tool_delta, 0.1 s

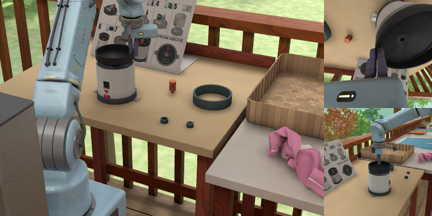R -94 619 1529, 0 100 0, -100 0 -5, 4. Camera 1572, 0 47 88, 100 0 0

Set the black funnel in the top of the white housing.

R500500507500500501497
